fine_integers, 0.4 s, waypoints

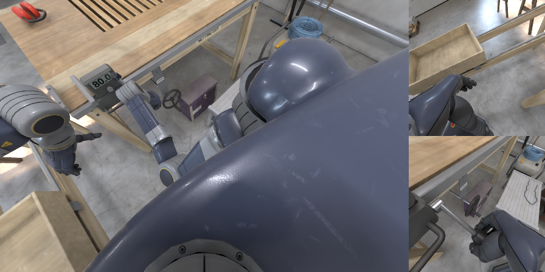R 553 -111 802, 30 33 -89, 20 -94 -29, 13, tips 15 33 124, 21 61 125, 4 60 125, -12 56 122, -28 58 109. L 422 148 970, 25 -21 -94, 5 -97 23, 96, tips 15 12 123, 21 -106 124, 4 -106 125, -13 -107 122, -28 -104 102. Camera 73 -38 1388, 25 -26 -93, -71 -71 0
55312,-11126,80203,-27727,-2102,-4749,1305,1480,3268,12357,2089,6114,12502,373,6033,12458,-1241,5644,12181,-2772,5847,10936,42198,14762,97006,28917,1197,3595,9600,1505,1198,12309,2109,-10567,12423,398,-10621,12529,-1253,-10687,12155,-2811,-10440,10220

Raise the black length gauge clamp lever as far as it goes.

54775,-11394,82292,-27976,-1831,-3197,213,1631,3685,12268,2088,5717,12404,371,5881,12374,-1242,5718,12183,-2767,5836,10937,42252,14745,96983,28925,1193,3613,9600,1505,1198,12309,2109,-10567,12423,398,-10621,12529,-1253,-10687,12155,-2812,-10440,10220
